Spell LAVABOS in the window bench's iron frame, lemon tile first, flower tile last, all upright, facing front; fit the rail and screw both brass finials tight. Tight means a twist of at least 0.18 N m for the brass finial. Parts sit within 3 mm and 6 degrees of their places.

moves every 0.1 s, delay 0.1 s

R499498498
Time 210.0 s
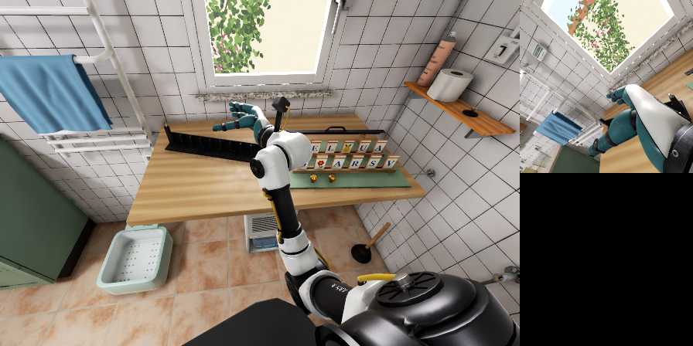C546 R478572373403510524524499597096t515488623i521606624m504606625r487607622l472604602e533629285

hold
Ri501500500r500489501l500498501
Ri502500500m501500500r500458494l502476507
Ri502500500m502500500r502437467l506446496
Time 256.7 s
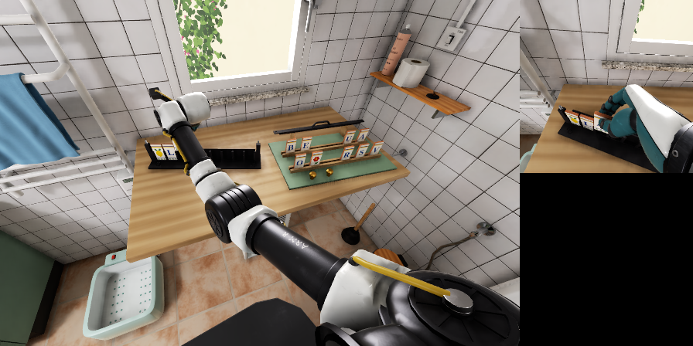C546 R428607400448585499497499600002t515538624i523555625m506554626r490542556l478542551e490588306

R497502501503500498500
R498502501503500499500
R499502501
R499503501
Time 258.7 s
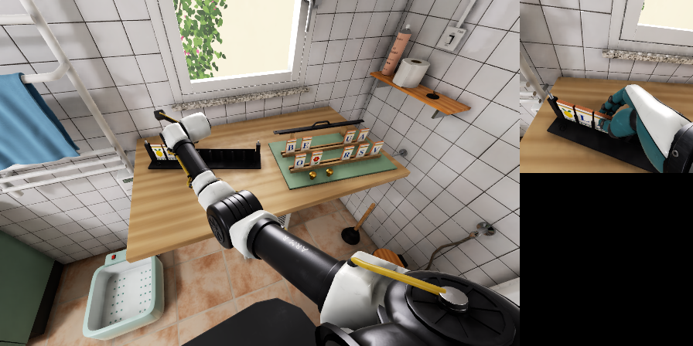C546 R427621401449586503497495600002t515537624i523555625m506554625r490543556l478542551e491591305

hold
hold
hold
Rt500507498i500496499m500496499
R499498499t500501500i500499500m500499500
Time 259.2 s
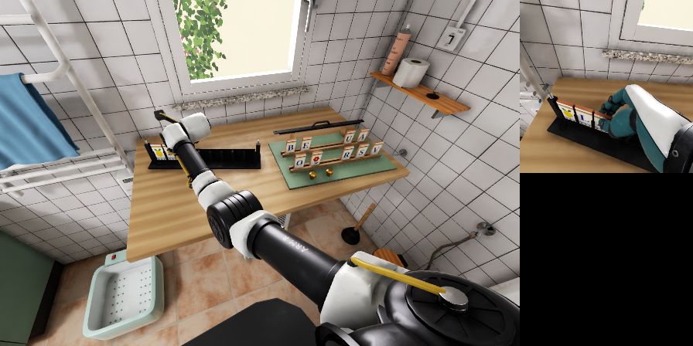C546 R427621401449586502497495600002t515537624i524555626m506554625r490543556l478542551e491591305

Rt500498500i500502500m500502500
Rt500496500i500504500m500504500
R500498498i500504500
Ri500504500m500503500
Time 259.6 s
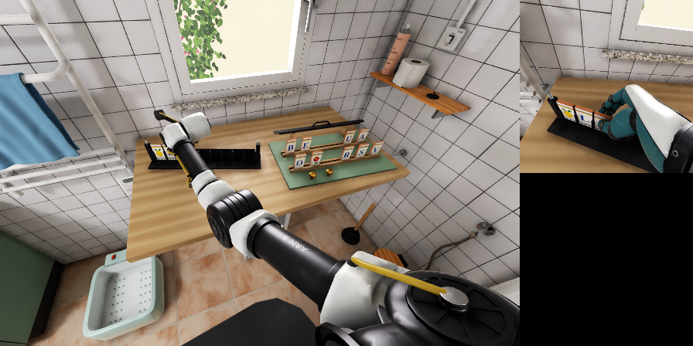C546 R427621401449586502497495600010t515534624i524558626m506558625r490543556l478542551e491591305

Rm500502500r500498504l500499504
Rm500502500r500499504l500499503
R501486498t500496500i500504500m500505500r500498507l501498506
R503466498l501499504
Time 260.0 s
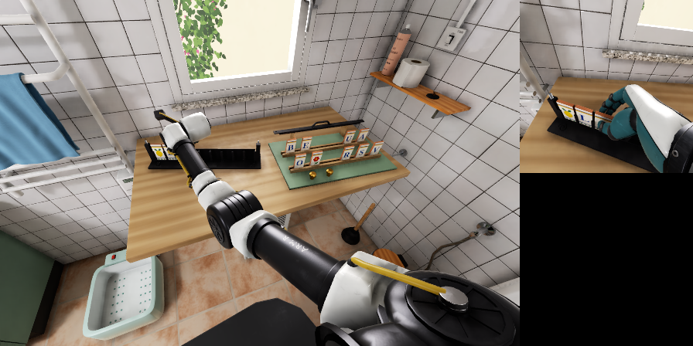C546 R427620401449586502497495600014t515532624i524561626m506561625r490541561l478540555e491591305

R516456498t500497500r500499505l500500503
R535466497500499500500r500500502l500500502
R552485497499498500500r500500502
R559494497499497501500
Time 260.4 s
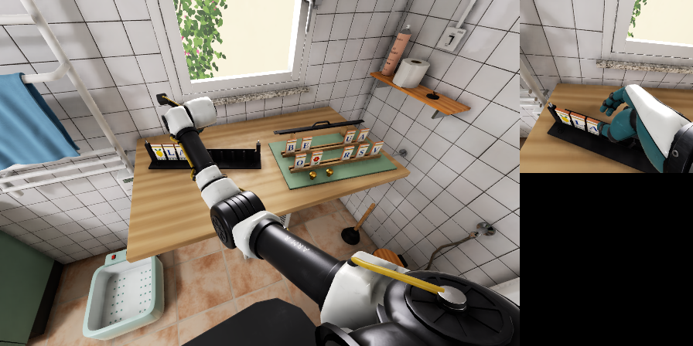C546 R438608401449586502496495600020t515529624i524564626m506564625r490540565l478539559e495595306

R560498497499497501500
R560499496499497500500
R559499496499497500500
R559498496
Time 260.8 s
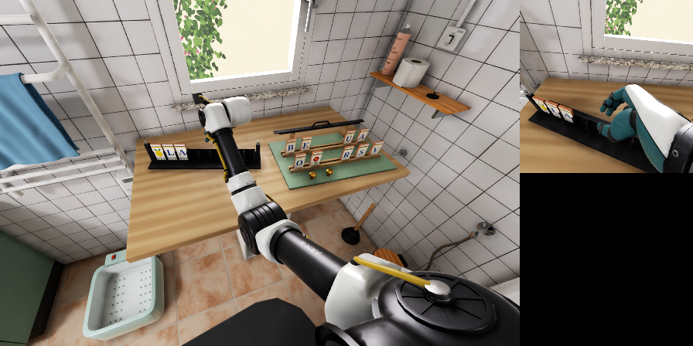C546 R461608400448585499493496600020t515529624i524564626m506564625r490540566l478539559e509605307

R560498496499497501500
R561498496
R560498496499497501500
R559498496499497501500
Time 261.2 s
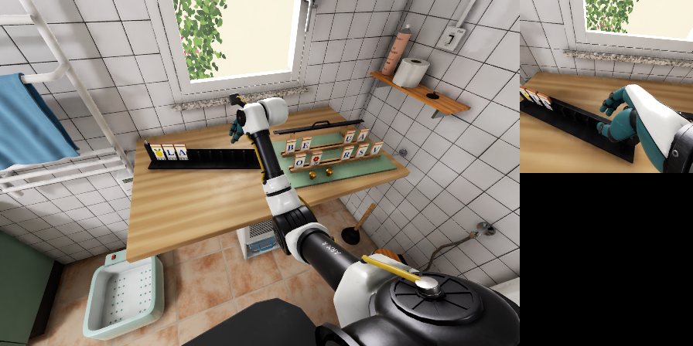C546 R484608399447585497490497599020t515529624i524564626m506564625r490540566l478539559e530611310

R559498496
R559498497500497500500
R559498497500497500500
R559498496499497501500
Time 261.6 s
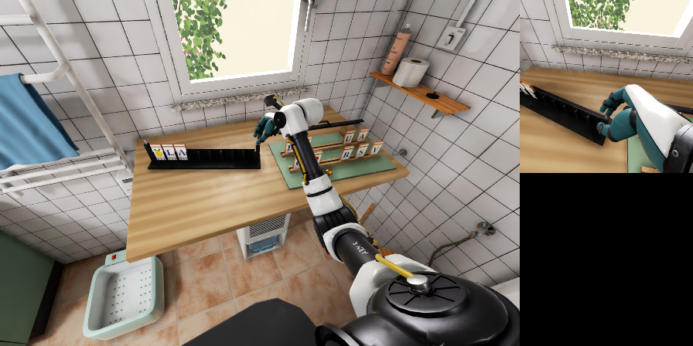C546 R507608399447585495486497599020t515529624i524564626m506564625r490540566l478539559e557609310

R559499496499498501500
R559498496499498501500
R559498496500498501500
R558498496499497501500
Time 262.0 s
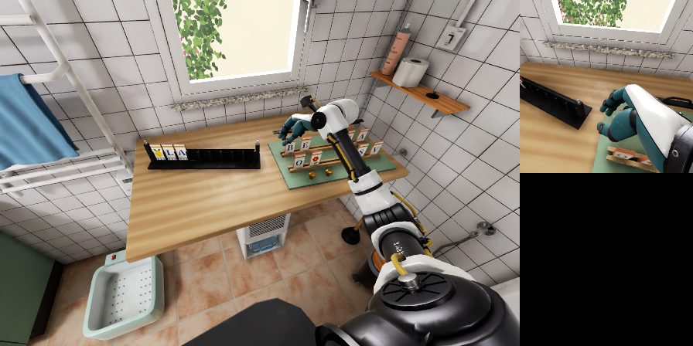C546 R529608398446584492483498599020t515529624i524564626m506564625r490540566l478539559e583598305

R559499496499497501500
R559498497
R559498497500498501500
R560497496500498501500
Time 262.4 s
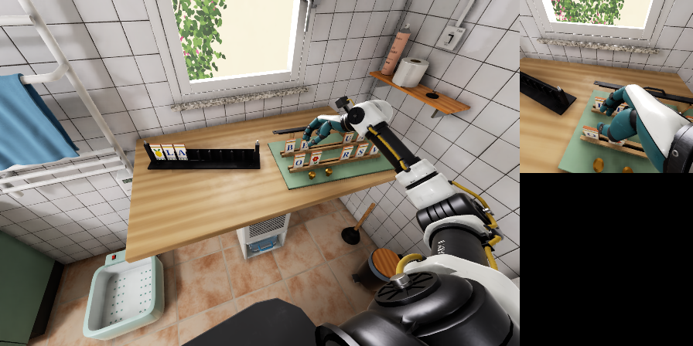C546 R552608397445583490480499598020t515529624i524564626m506564625r490540566l478539559e601581300

R560497496499497501500
R560497496
R558498496499498501500
R560498496500498500500
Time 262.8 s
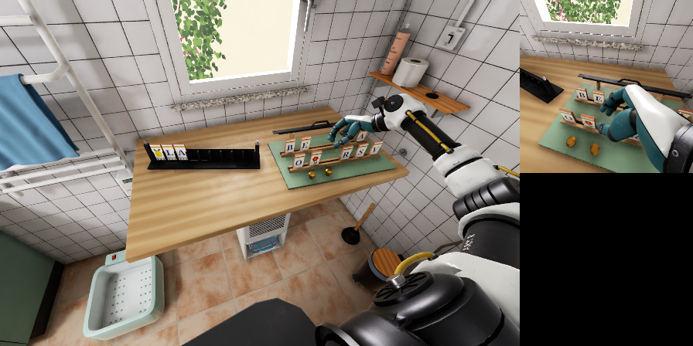C546 R575608397445582488477499597020t515529624i524564626m506564625r490540566l478539559e606570298

R552499496500497500500
R541499496
R530500496499498500500
R527499496
